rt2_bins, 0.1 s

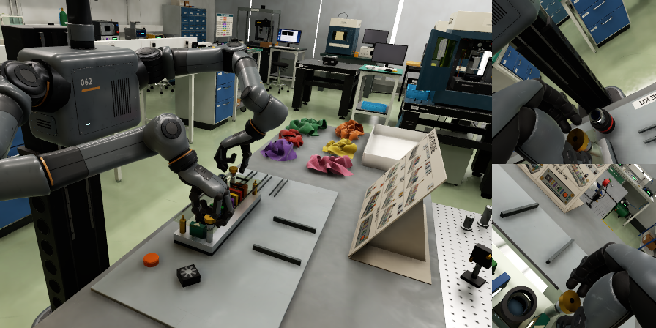R 540 -108 109, -1 -1 -100, 98 22 -1, 35, tips 17 21 124, 26 73 125, 6 72 124, -13 40 66. L 454 168 110, 0 1 -100, 97 23 0, 35, tips 17 -21 124, 26 -73 125, 6 -72 124, -13 -41 65. Base. Camera 888 -691 545, -38 83 -40, 89 44 7

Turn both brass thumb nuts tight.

0 129 128 128 128 129 167 161 128 128 128 128 128 128 128 128 128 128 128 128 128 128 128 127 128 167 162 128 128 128 128 128 128 128 128 128 128 128 128 128 128 128
